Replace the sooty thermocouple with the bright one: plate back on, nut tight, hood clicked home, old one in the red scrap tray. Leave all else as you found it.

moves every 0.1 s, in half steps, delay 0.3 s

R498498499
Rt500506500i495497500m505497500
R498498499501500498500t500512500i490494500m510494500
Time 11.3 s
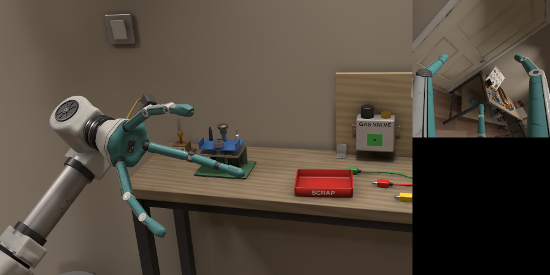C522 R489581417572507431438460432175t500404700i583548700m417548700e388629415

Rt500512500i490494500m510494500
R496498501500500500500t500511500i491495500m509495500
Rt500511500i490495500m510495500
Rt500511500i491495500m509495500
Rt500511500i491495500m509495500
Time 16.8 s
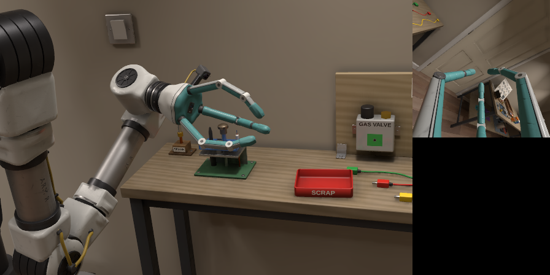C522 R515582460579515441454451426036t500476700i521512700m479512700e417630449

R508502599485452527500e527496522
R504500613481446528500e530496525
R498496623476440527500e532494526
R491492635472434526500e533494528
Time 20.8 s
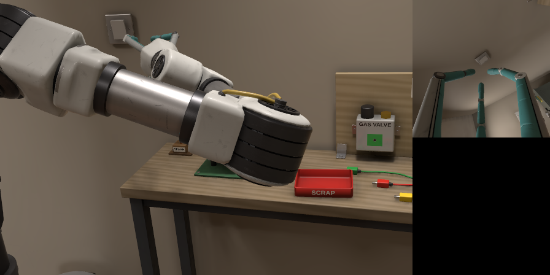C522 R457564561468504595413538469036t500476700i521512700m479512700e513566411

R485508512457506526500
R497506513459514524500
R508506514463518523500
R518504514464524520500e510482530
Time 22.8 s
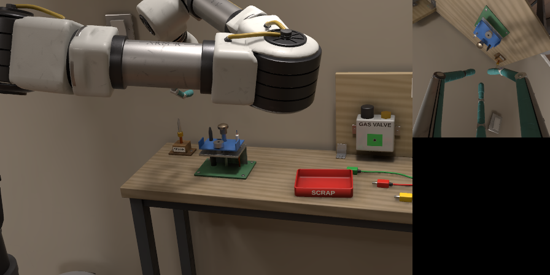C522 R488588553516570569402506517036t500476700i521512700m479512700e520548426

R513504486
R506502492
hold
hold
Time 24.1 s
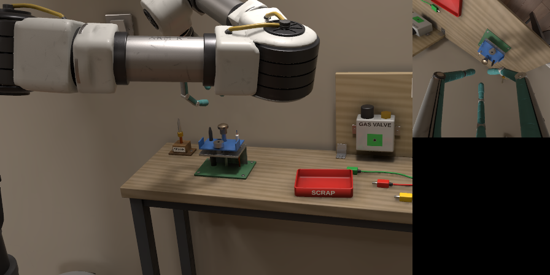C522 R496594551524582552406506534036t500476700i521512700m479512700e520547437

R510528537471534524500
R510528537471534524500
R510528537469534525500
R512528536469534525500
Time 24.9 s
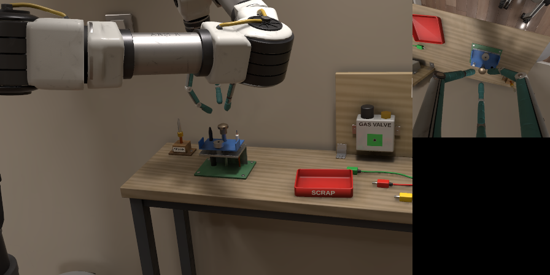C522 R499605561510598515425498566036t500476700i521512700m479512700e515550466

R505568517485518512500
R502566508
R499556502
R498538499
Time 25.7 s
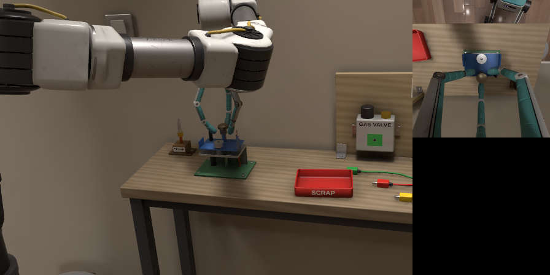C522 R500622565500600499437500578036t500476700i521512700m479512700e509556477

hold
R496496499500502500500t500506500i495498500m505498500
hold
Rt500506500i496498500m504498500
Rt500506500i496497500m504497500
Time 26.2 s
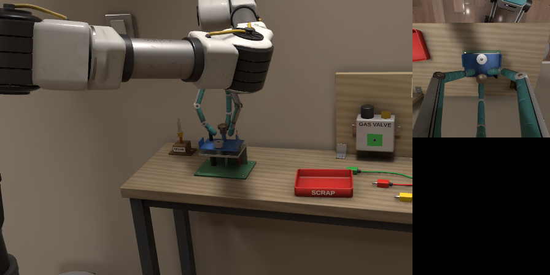C522 R500622565500600499437500578033t500478700i520512700m480512700e509556477

Rt500506500i496497500m504497500
Rt500506500i496497500m504497500
Rt500501500i496498500m504498500
R496498501i495498500m501500500
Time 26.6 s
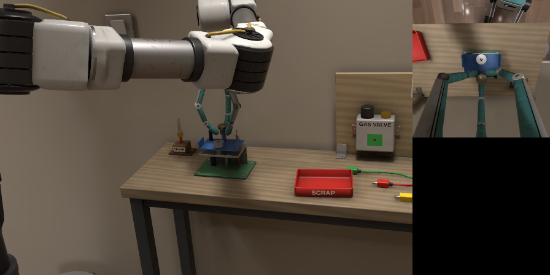C522 R500622565500600499438500578018t500486700i514508700m486508700e509556477

R496498501500498500500t500507497i493496497m507496497
Rt500516494i484491493m517490493
Rt500519493i481489491m520489491
hold
Rt500519493i479488490m522488490
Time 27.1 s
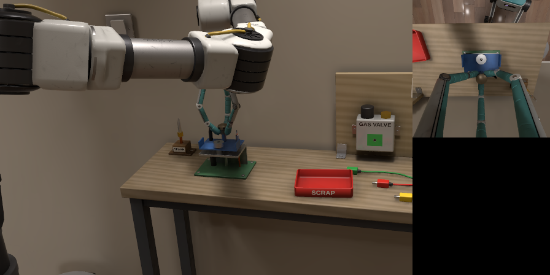C522 R500622565500600499437500578014t500488699i512506699m488506699e509556477

Rt500520492i476487489m524487489
R496490501t500523491i473486487m527485487
R496482501
R496468501t500522491
R494454502
R489442511501494498500
R480442526499484498500t500516494i477488489m523487490
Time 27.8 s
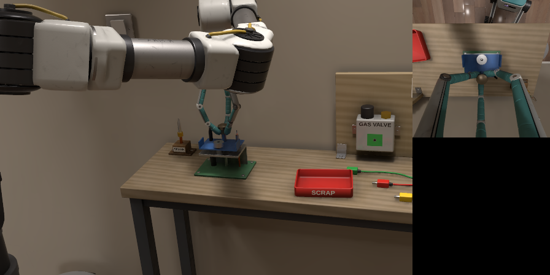C522 R500622565499600499437500578011t500490699i511506699m488506699e509556477

R469450548500472500500t500513496i480490492m519489492
R458466565500460500500m520488492
R453484577500454500500
R450496582501450498500i480491491
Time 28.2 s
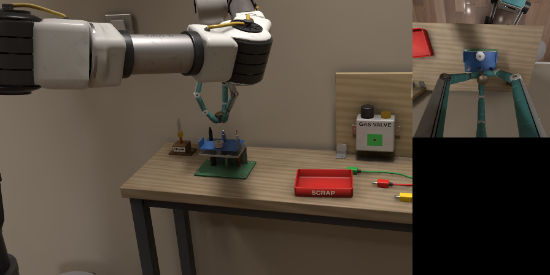C522 R498613568500600499432500573012t500490698i511506699m488507699e508552481

R450508584501450498500
R450524582502450499500
R457552570502458499500
R470580550502470499500i481490492m522489491
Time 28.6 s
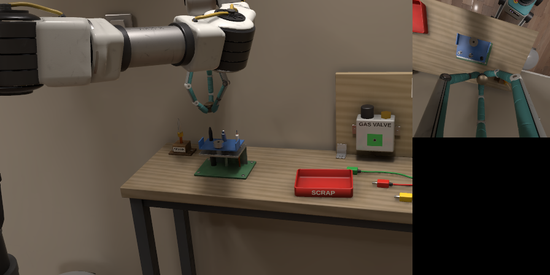C522 R491611581500600500415500553012t500490699i511507699m487507699e500549493

R482602526
R492612510
R496614501
R498610499
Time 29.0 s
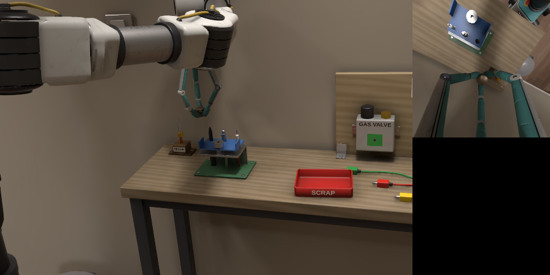C522 R486622590500600500407500536012t500490699i511507699m488507699e493552501

R498596499
R498574499
R498550499
hold
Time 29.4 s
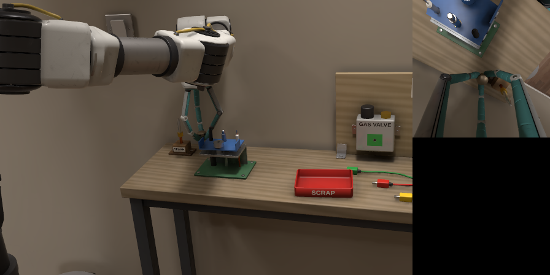C522 R486640591500600500407500536012t500490699i511507699m488507699e490560501

hold
hold
Rt500512496i480491491m522489490
hold
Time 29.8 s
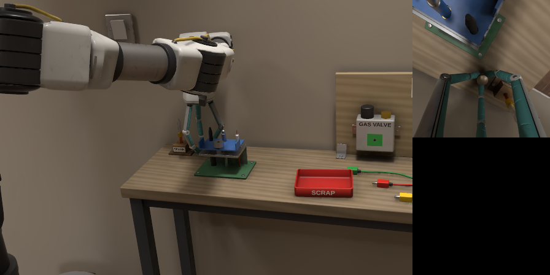C522 R486646591500600500407500536012t500490699i511507699m488507699e488563501

Rt500509497i485493494m517492493
Rt500503499i495497498m506497498
Rt500499500i501500500m499500500
Rt500499500m499500500
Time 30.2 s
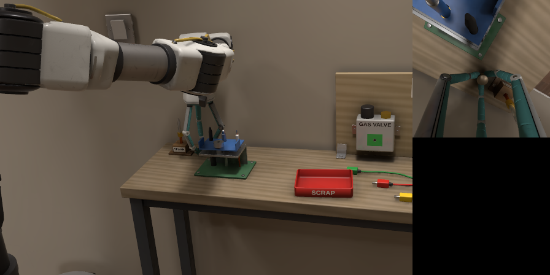C522 R486646591500600500407500536013t500490699i512507699m488508699e489563501

Rt500498500i501501500m498501500
Rt500498500i501501500m498501500
R496498499500502500500t500493500i504503500m495502500
Rt500488500i509505500m491505500
Rt500489500m493504500
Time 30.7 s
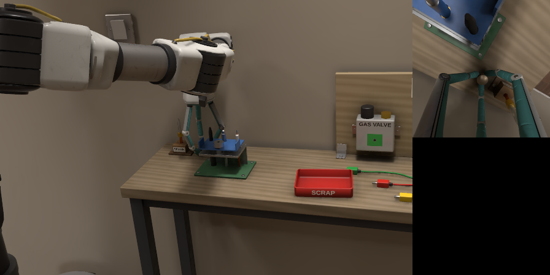C522 R486646591500600500407500536018t500487699i514508699m485509700e489563501

hold
hold
hold
R498482499
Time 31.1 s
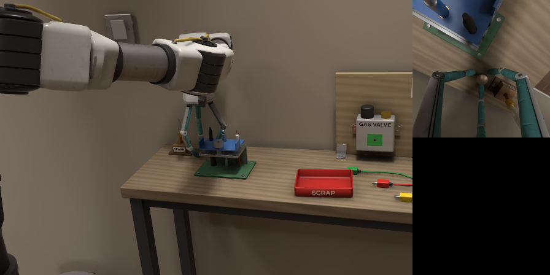C522 R486646591500600500407500536039t500474699i522513699m477513700e488563501

R498464499
R498450501
R498440499
R498416499
R498390499
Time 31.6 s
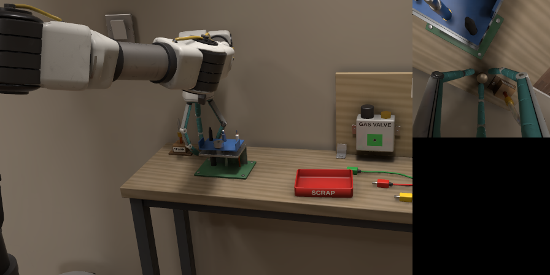C522 R486643591500600500407500536040t500474699i522513699m477513700e489562501

R499368490500506500500
R504364476500514500500
R511388449500532500500
R519422424500550500500
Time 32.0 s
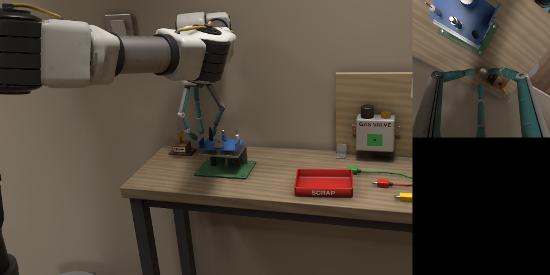C522 R486628590500600501407500537040t500474699i522513699m477513700e492555500

R526458404498564501500t500499501
R528480397498570501500
R529494393498572501500
R527500395498572501500
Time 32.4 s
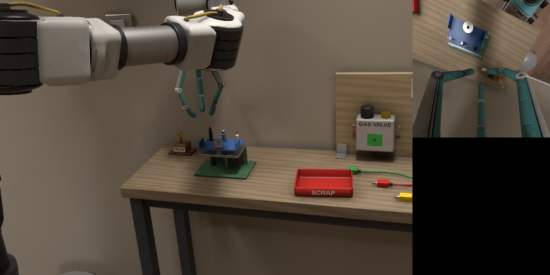C522 R489614581501600501417500556040t500474699i522513699m477513700e501550492

R526510398499570502500
R524522404501564502500
R518540429500548500500
R511554456500530500500
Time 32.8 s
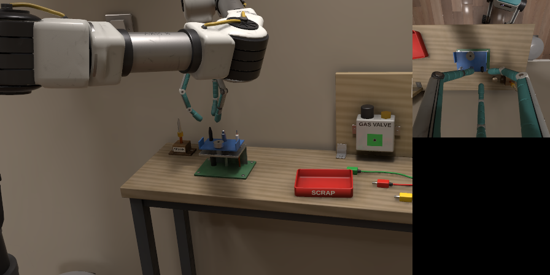C522 R494613564501600501445500584040t500473700i522513699m477513700e509553477

R503558481
R498554494
R498536499
R498518499
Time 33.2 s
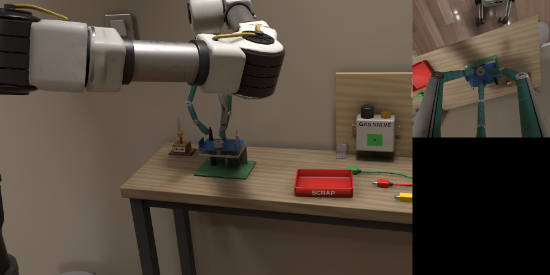C522 R496621555500600501464499593040t500473700i522513699m477513700e512558468

hold
hold
hold
hold
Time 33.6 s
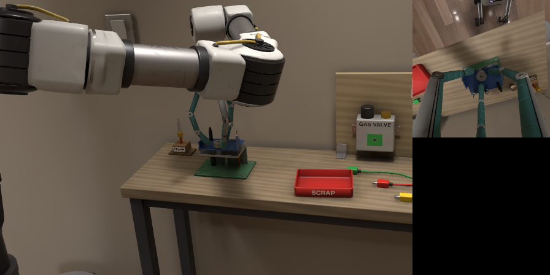C522 R496626555500600501465499594040t500473700i522513699m477513700e512560467

R498498501500502500500t500506500i496497500m505497500
R496498501
Rt500506500i496498500m505497500
Rt500506500i496498500m505497500
Rt500506500i496498500m505497500
R498498499500494500500t500502500i496498500m505497500
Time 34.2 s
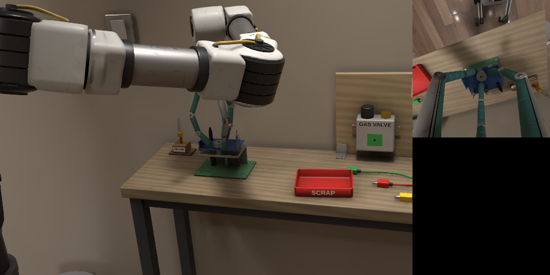C522 R497626555500600501465499594030t500479700i519511699m481511700e512560467

R498498499500456500500i496498500m501500500
R498498501499410498500t500505498i498499499m504498498
R498498499499374498500t500511497i492495497m511494496
R498496499499356498500t500515495i486490494m518491493
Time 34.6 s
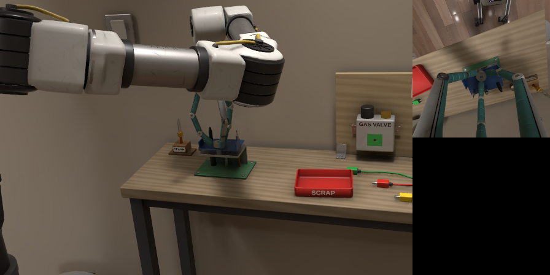C522 R496626555500600501464499593023t500482700i515509700m485508700e512560467

R496496499500350500500i485487493m518496494
R494496500498348499500i485485493m520496493
R494496500498346499500t500513496m521496493
R496496499499346498500
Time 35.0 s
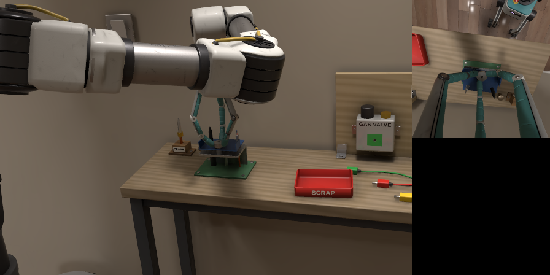C522 R497626555500600501415500553019t500485699i513511699m485505699e513558467

R495496497500346500500
R497496497500348500500
R497496497500348500500
R497496497499348498500m520496493
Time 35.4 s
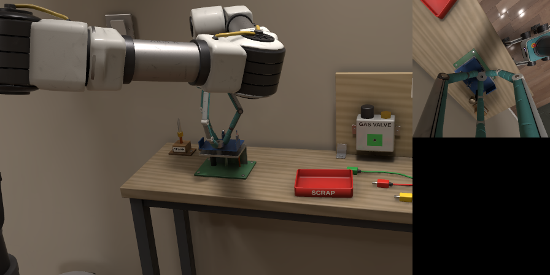C522 R497626556501600500404501474019t500485699i515509699m486506699e513556468

R497496497499348498500
R499496496499348498500
R499496496499348498500
R499496498499348498500
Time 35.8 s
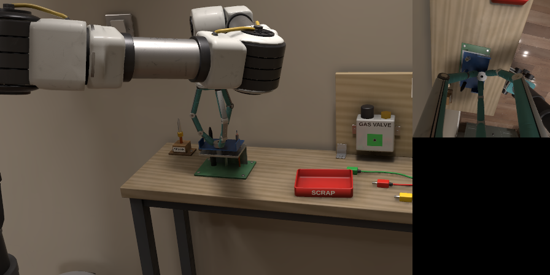C522 R496626556500600501454501411019t500485699i515509699m486507699e513554468

R499496498499348498500m520497494
R499496498499348498500
R502496499500348500500
R502496499500348500500
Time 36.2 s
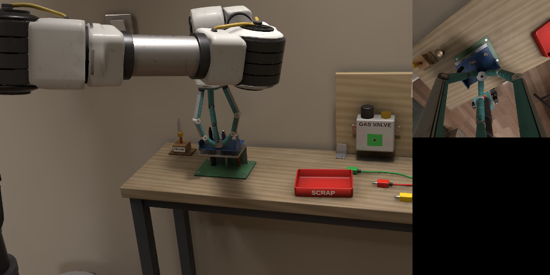C522 R496626555500600501533500406019t500485699i515509699m487507699e514552468

R502496501500348500500
R501496502499348498500
R501496502499348498500
R499496502499346498500
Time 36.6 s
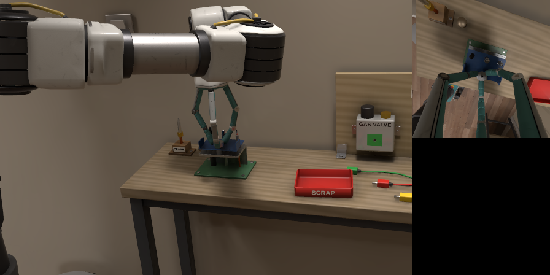C522 R496626555500600500592500460019t500485699i516509699m487508699e514551467

R499496502500346500500
R499496502500346500500
R497496503500348500500
R497496503500356500500i482488492
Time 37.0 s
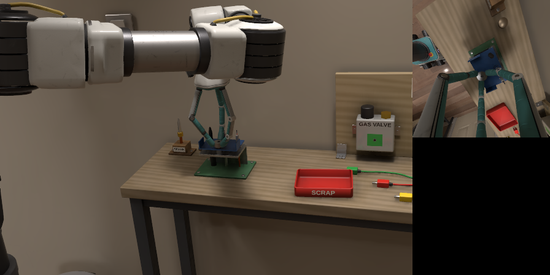C522 R496626555500600500591500541019t500485699i516508699m488508699e514550468

R495496504500394500500
R495496504500438500500
hold
hold
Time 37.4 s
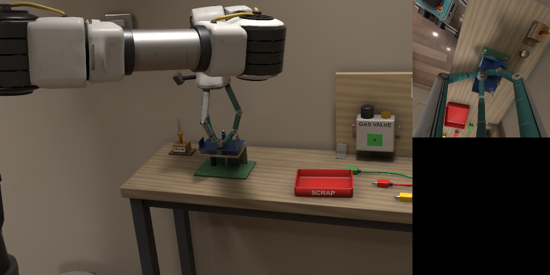C522 R497626555500600500534500594019t500485699i516508699m488508699e514549468

Rt500512496i481489492
hold
Rt500506498i490494497m509498497
R492494502502502499500t500501500i500499500m501500500
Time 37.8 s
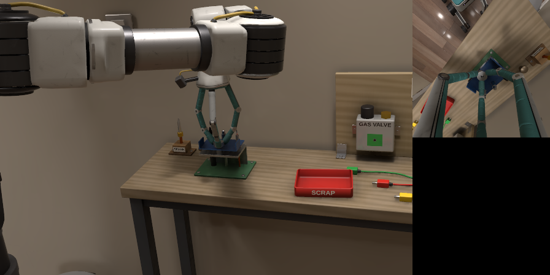C522 R497626555500600500516500599019t500485699i516508699m488508699e514548468

R492490502502512499500t500499500i501500500m499501500
R494484502502528499500t500499500i502501500m499501500e502490499
R494482502500556500500t500498500i502501500m499501500
R496484501500590500500t500498500i503502500m499501500
R496492499500618500500t500497500m498502500
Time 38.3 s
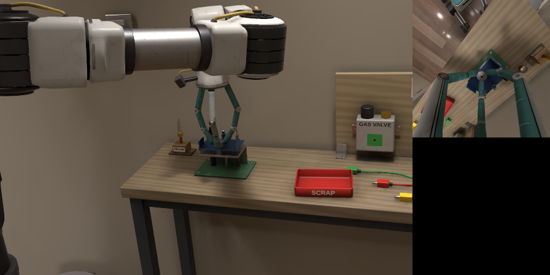C522 R497625555500600500521500598024t500483700i517509699m485509700e514548468

R498496499500634500500t500497500i500501500m497502500
R498498499500640500500i499500500m497501500
R498496501500642500500t500499500
R498498501500644500500
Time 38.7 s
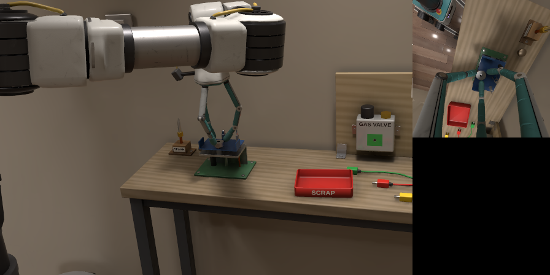C522 R496624555500600500569500573030t500479700i520511700m483511700e514547468

R498498499502644499500
R498498499502644499500
R496498499502644499500
R496498499500644500500
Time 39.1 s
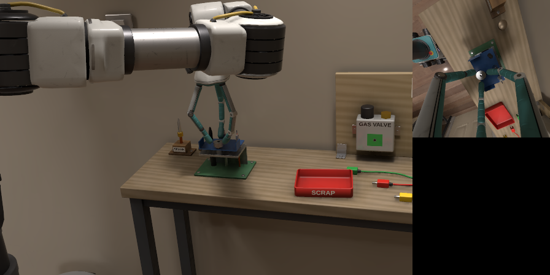C522 R497624555500600500600500504031t500479700i519511700m481511700e514549468

R496498499500644500500
R498496501500644500500
R498496499500644500500
R498498499500644500500
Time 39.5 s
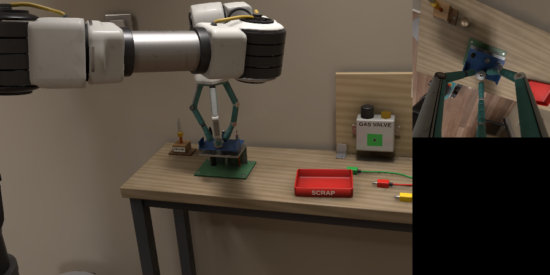C522 R496624555500600500574500433031t500479700i519511699m481511700e514550468

R496498499500644500500
R496498499502644499500e501504496
R498496501502644499500
R498496501502644499500
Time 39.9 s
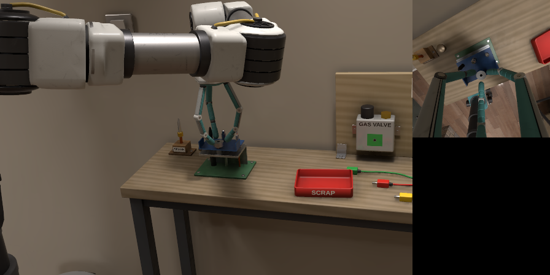C522 R496624555500600500505500400031t500479700i519511699m481511700e514552468

R498496499500644500500
R498498499500644500500
R496498499500644500500
R496498499500644500500
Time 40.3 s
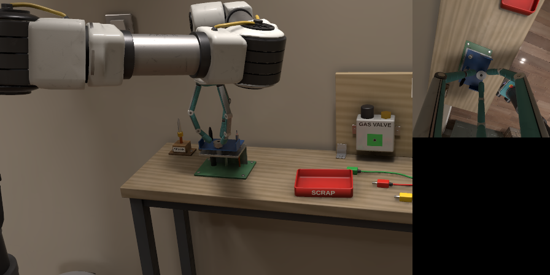C522 R497624555500600501434501425031t500479700i519511699m481511700e514553468

R496498499500644500500
R498498501500644500500
R498498501500644500500
R498498501501644502500
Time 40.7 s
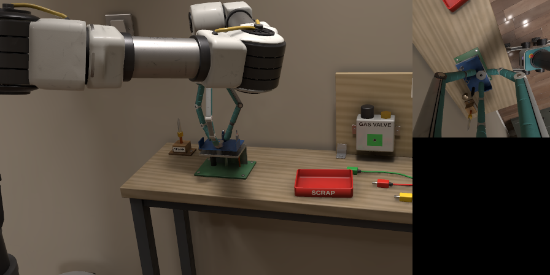C522 R496624555500600500400500494031t500479700i519511699m481511700e513555468

R498498499501644502500
R498502499500628500500
R498508499500602500500
R496512499500568500500
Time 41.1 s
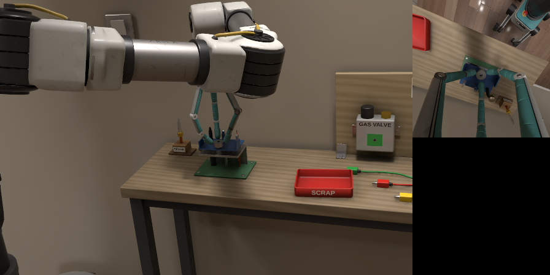C522 R496624555500600500425500566031t500479700i519511699m481511700e513557468

R498508499500538500500
hold
hold
hold
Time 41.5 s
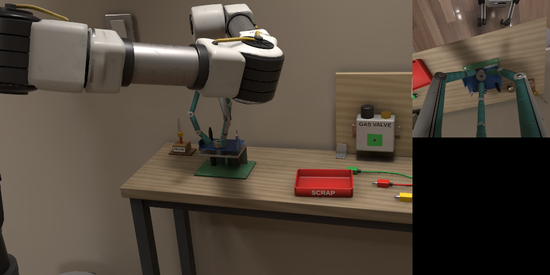C522 R496625555500600500462500593031t500479700i519511699m481511700e512559468

hold
Rt500504500i497499500m503498500
R496498501500502500500t500506500i495498500m505497500
Rt500506500m505497500
R496498501500492500500t500502500i496497500m505497500
R496498499500452500500t500504498i496498498m504497498
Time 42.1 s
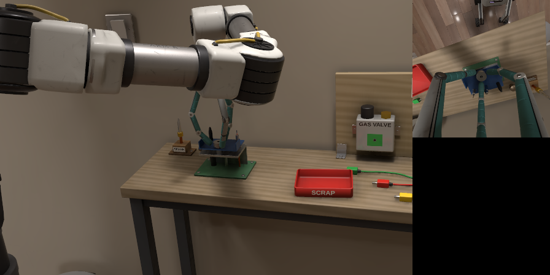C522 R497626555500600500464500593027t500481700i518510700m483510700e512559468

R496498499502408499500t500510496i490494496m511494495
R498498499501372498500t500515495i484491494m517491493
R498496501499356498500t500511497i490493496m514494495
R496496501499350498500t500511497i489493496m514494495
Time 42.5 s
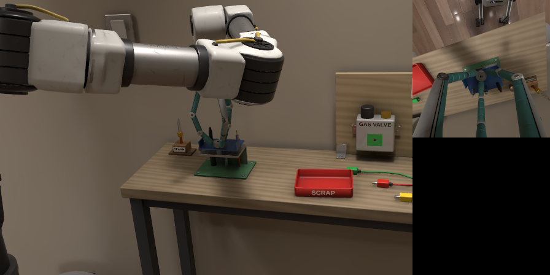C522 R496626555500600500454500589022t500483700i515509699m485508700e512559468

R496496501500348500500m514493495
R496496501500348500500
R496496499500348500500t500512496i487492495m515492494
R496496499499348498500t500513496i486491495m517491494
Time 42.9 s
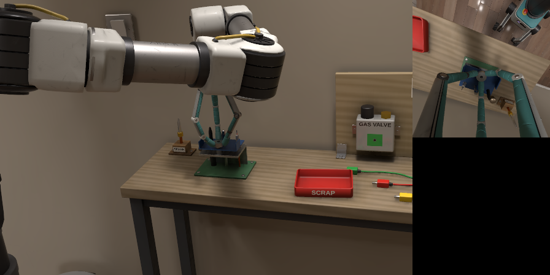C522 R497626555500600500406500533020t500484699i514508699m486508699e513557468

R496496499499348498500
R496496499499348498500t500514495i484491494m518490493
R496496499500348500500
R496496499500348500500
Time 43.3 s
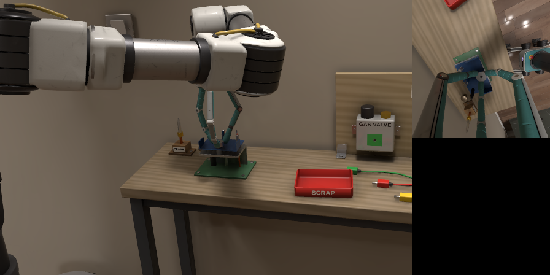C522 R497626555500600500412500453020t500484699i514508699m486508699e513555468

R496496499500348500500
R496496499500348500500
R496496499499346498500
R498496499499346498500
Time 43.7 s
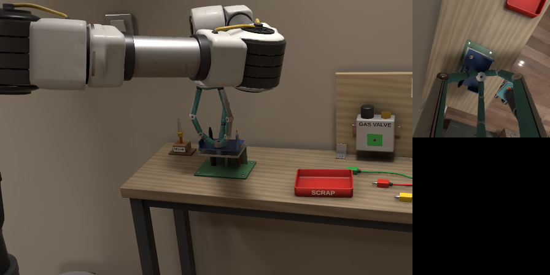C522 R497626555500600500474500403019t500484699i514508699m486508699e513553468

R498496499499348498500
R498496499500348500500
R498496499500348500500e504482499
R498496499500348500500
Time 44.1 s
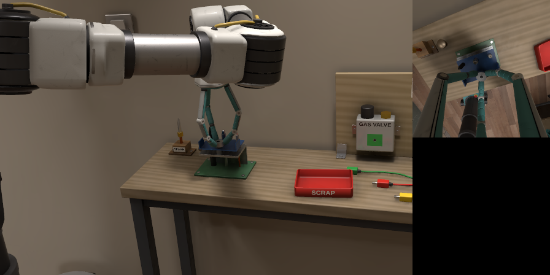C522 R496626555501600500554500416019t500484699i514508699m486508699e514551468

R498496499500348500500
R498496499500348500500
R498496499500348500500
R498496499499348498500t500509497i490493496m513493495
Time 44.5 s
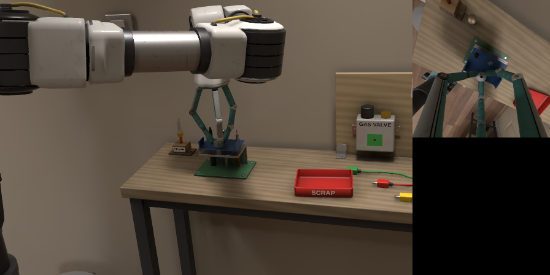C522 R496626555500600500598500482019t500484699i514508699m486508699e514549468

R498496501499348498500
R498496501499348498500
R498496501500354500500i489494496
R498496499500392500500
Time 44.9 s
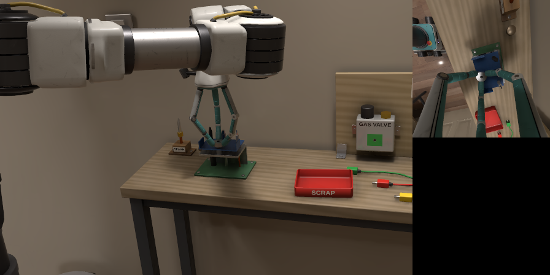C522 R496626555500600500580500560020t500484699i514508699m486508699e514548468

hold
Rt500512497i488493496m515492495
hold
hold
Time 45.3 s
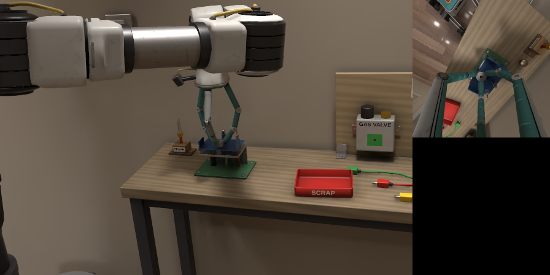C522 R496626555500600500521499598020t500484699i514508699m486508699e514547468

R498496501m515492494
hold
Rt500506499i493496498m508496498
R496496501500502500500t500501500i499500500m500500501
